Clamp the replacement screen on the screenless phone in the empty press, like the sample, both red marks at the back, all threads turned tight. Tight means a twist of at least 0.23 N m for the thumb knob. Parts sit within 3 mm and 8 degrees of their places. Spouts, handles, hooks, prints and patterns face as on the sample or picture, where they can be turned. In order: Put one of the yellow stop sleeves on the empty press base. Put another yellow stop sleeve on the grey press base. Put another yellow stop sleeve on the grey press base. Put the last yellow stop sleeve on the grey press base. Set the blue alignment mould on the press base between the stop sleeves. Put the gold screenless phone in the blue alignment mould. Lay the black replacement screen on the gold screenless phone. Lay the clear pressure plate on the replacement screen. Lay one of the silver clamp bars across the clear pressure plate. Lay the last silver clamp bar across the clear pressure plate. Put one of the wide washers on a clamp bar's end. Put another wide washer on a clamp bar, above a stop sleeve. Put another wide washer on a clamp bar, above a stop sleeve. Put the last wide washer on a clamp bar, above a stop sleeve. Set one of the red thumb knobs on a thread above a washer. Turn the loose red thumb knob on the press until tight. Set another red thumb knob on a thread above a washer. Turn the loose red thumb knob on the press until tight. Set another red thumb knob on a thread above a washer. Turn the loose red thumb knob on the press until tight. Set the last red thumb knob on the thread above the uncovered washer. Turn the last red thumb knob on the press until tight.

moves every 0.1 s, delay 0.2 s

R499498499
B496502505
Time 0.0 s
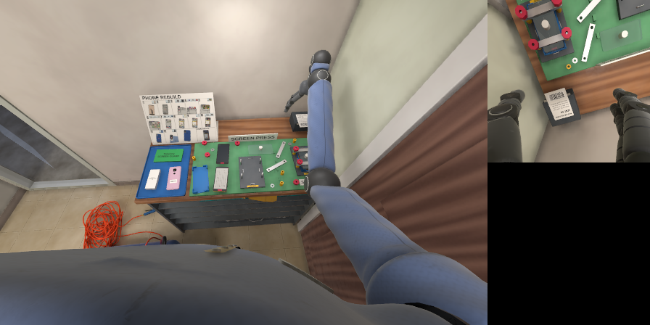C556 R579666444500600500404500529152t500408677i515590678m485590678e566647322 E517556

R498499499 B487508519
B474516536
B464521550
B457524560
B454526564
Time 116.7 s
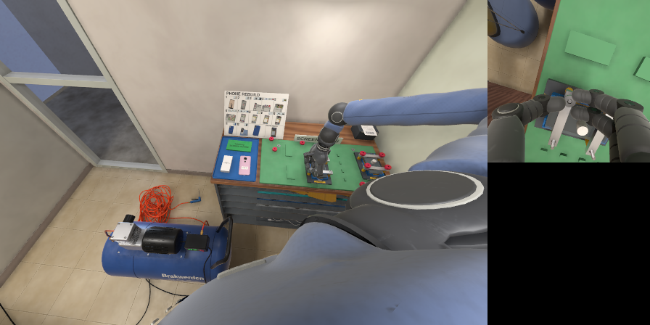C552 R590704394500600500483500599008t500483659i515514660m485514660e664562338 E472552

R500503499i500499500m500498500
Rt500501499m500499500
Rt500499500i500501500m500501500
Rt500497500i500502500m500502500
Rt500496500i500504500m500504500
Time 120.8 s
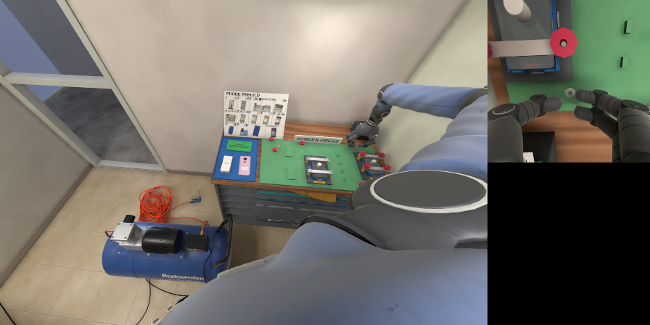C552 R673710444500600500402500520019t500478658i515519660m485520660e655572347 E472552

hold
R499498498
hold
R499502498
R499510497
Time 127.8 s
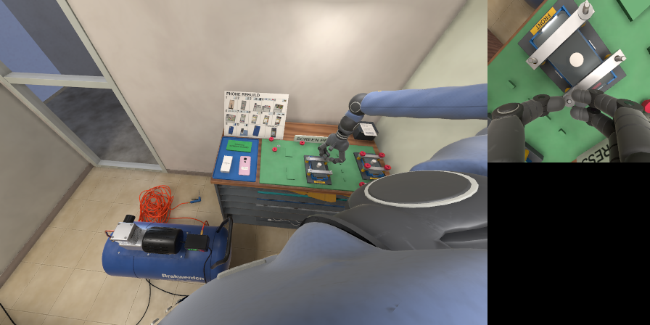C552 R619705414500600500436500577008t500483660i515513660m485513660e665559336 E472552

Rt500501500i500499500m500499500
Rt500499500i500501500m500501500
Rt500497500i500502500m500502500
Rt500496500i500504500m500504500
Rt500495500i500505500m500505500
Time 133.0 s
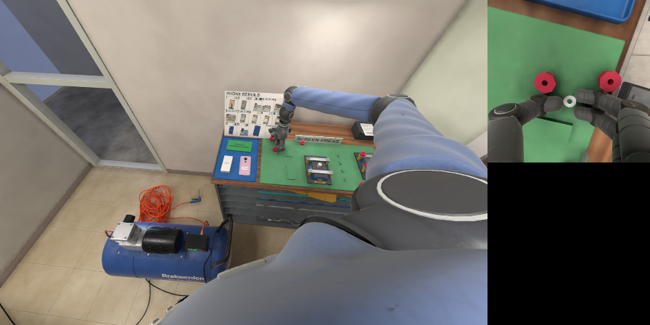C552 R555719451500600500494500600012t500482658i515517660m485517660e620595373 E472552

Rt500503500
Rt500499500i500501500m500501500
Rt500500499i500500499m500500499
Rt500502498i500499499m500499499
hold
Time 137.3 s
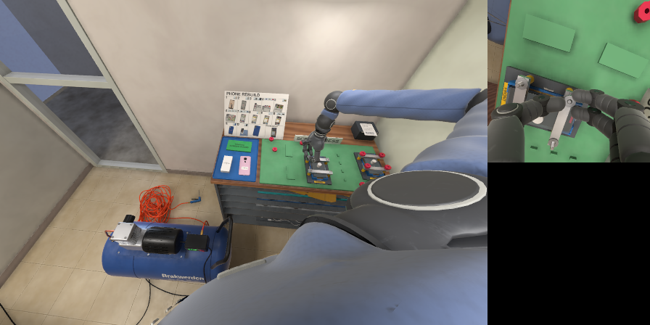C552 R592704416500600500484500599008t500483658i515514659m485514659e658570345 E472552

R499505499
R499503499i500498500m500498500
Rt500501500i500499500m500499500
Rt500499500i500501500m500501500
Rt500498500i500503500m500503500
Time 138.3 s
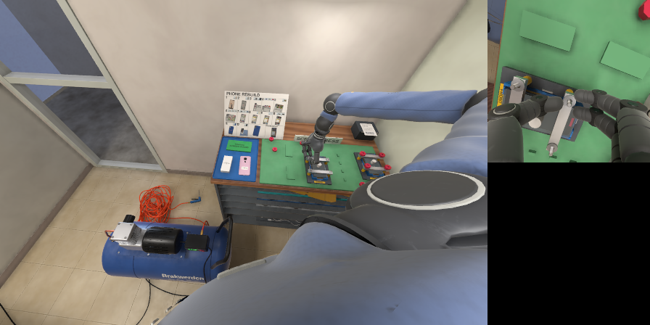C552 R592707416500600500484500599017t500479658i515519660m485519660e657571345 E472552

hold
R500492498500498499500
R502486497500496499500
R509482495500493500500
R517482492500489500500
R528485487500485500500
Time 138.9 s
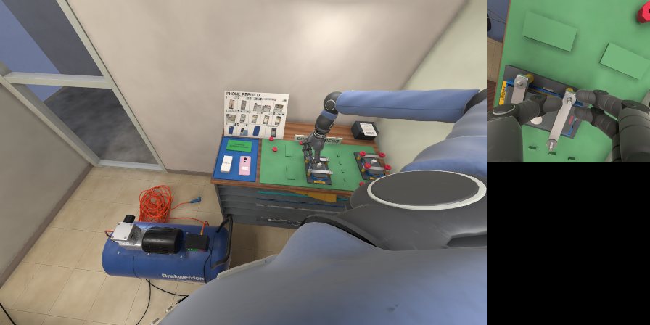C552 R593704416500600500479500598018t500479658i515520660m485519660e659568344 E472552

R537490483500482500500
R545494481500479500500
R549497479500477500500
R551498479500476500500
R551498479500476500500e514476475
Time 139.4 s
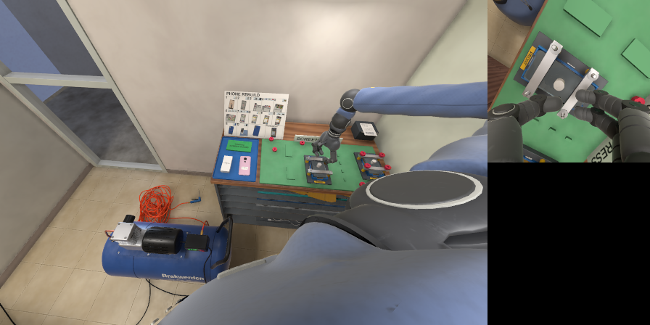C552 R612699409501600500449500586018t500479658i515520660m485520660e667555332 E472552

R551498478500476500500
R551498478500476500500
R551498478500476500500
R551498479500476500500
R552498478500475500500
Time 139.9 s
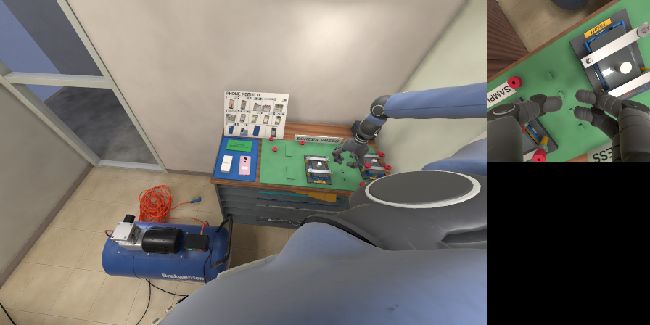C552 R639698398500600500417500555018t500479658i515520660m485520660e673540320 E472552

R551498478500475500500
R551498478501476500500e503486488
R551498478501476500500e502488490
R551499478500476499500e501490493
R550501478500476499500
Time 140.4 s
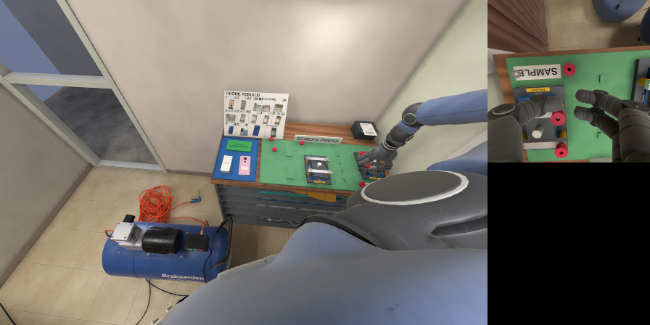C552 R667699387499600500401499513018t500479658i515520660m485520660e674530312 E472552

R548508480500476500500
R544516481500476500500
R529523487501480499500
R515525493501485499500
R504516497500492499500
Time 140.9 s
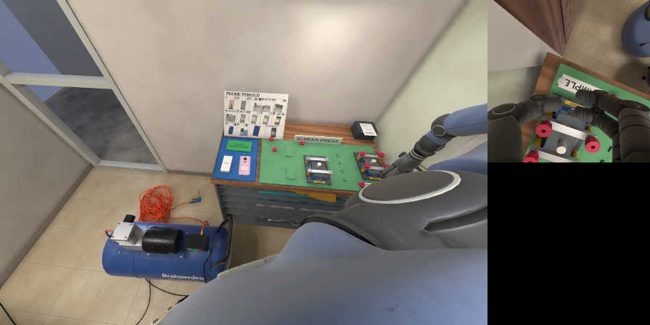C552 R692704377499600499405499469018t500479658i515520660m485519660e674529313 E472552

R500504498500497499500
hold
hold
hold
hold
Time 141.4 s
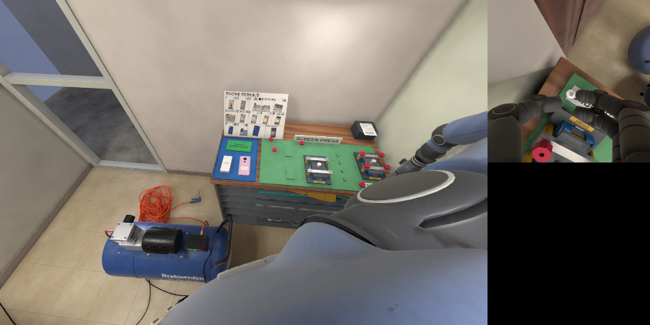C552 R694710376500600500409500459018t500479658i515520660m485520660e673531315 E472552

R499499500
R499499500
R499499500
hold
hold
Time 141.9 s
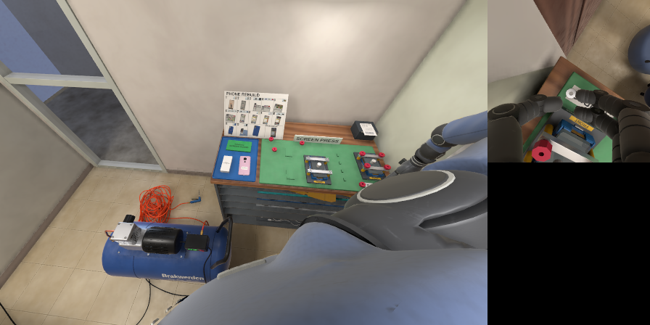C552 R694710376500600500409500459018t500479658i515520660m485520660e673532315 E472552

hold
R498506498
R497514497
R498517497
R500514499
R499510499
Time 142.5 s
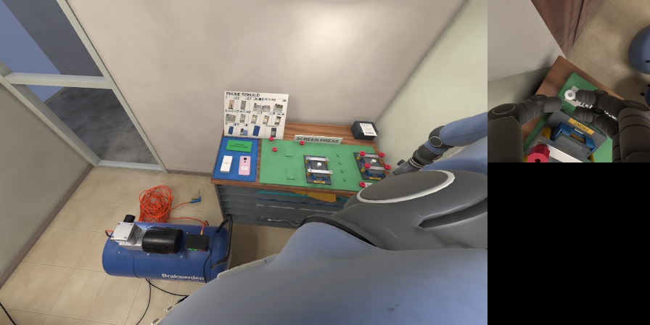C552 R694714376500600500409500459018t500479658i515520660m485520660e673535318 E472552

R499506498
hold
R499499499
hold
hold
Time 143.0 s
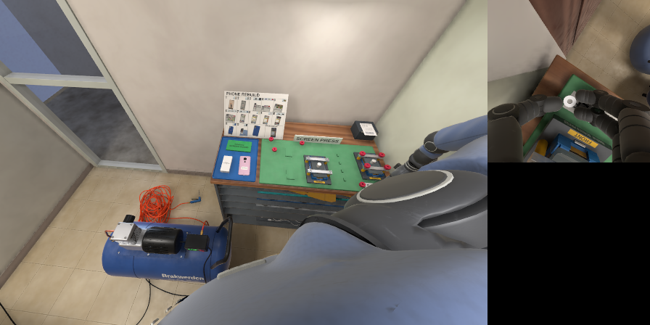C552 R694719376500600500409500459018t500479658i515520660m485519660e673538319 E472552

Rt500505501i500497501m500497501
Rt500506501i500496501m500496501
Ri500495500m500495500
Rt500504500i500495500m500495500
Rt500503500i500495500m500495500
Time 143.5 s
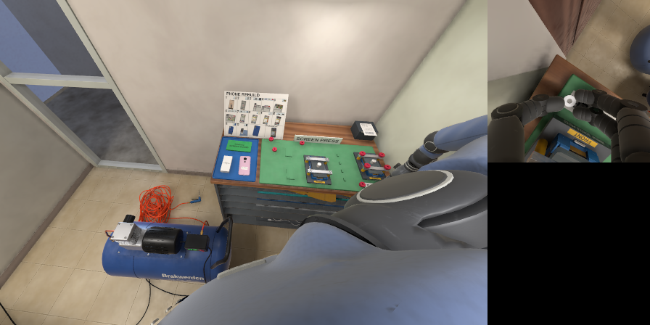C552 R694719376500600500409500459010t500484659i515517660m485516660e673538319 E472552

Rt500498500i500495500m500495500
Ri500494499m500494499
R500500499t500499499i500494499m500494499
Ri500494499m500494499
Rt500503499i500499499m500499499
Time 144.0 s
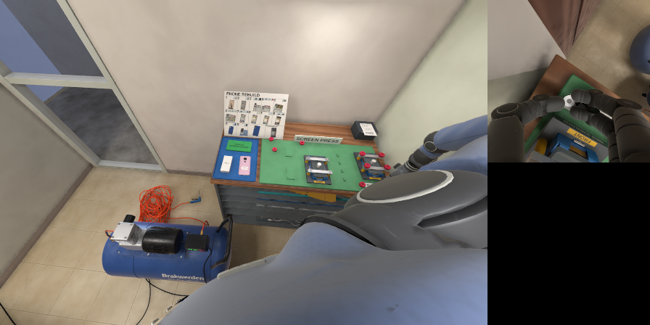C552 R694719376500600500409500459008t500481659i515512661m485512661e673538319 E472552

Rt500505498i500498498m500498498
hold
Ri500497498m500497498
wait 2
R500495499
R499490499
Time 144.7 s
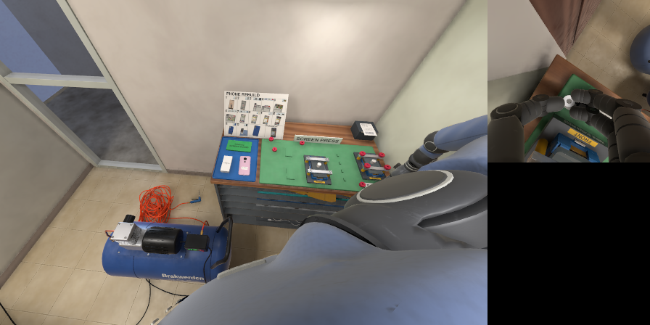C552 R694719376500600500409500459008t500482659i515512660m485512660e673538319 E472552

R499484499500498500500
R497478498500497500500
R494474499500496500500
R490471501500495500500
R482471502500494501500
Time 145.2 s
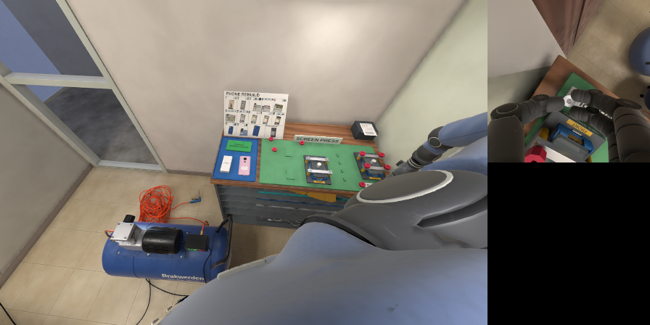C552 R692710376500600500411500455008t500482659i515512660m485512660e673531316 E472552

R473472505500494501500e501490492
R463480507500493500500
R455488510500492500500
R450495510500492500500
R449498511500492501500
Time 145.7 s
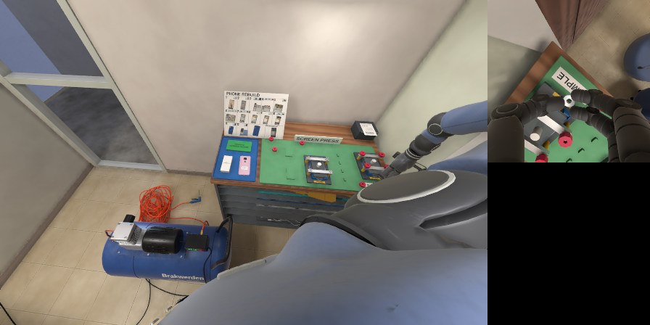C552 R677698380500600501417501444008t500482659i515512660m485512660e673524312 E472552

R448499511499492501500
R448499511499492500500
R447499510500492500500
R448499509500492500500
R449498510500491500500
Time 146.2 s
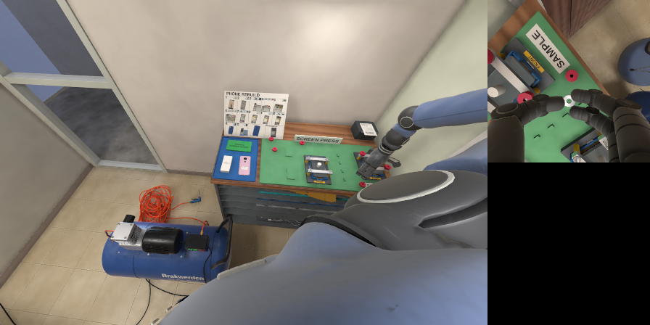C552 R649698386500600500426500432008t500482659i515512660m485512660e672530317 E472552

R448499511500491501500
R448499511500492501500
R450500510500492500500
R459503507500493500500
R469505505500495500500
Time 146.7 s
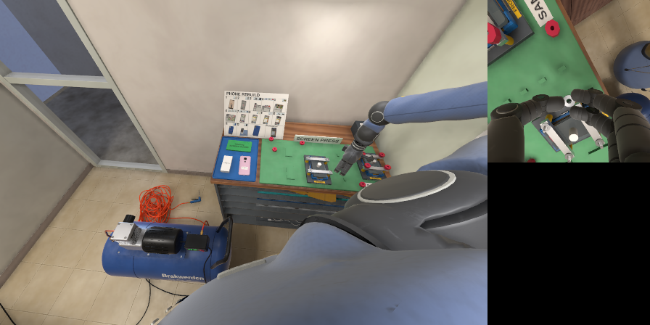C552 R622699392500600500438500422008t500482659i515512660m485512660e671541325 E472552

R483503502
hold
hold
hold
hold
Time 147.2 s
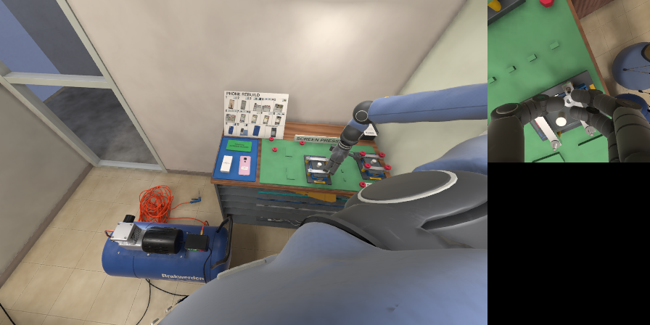C552 R614700393500600500441500419008t500482659i515512660m485512660e669547328 E472552

hold
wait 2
R504500496
R508502494
R507503494
R503503497
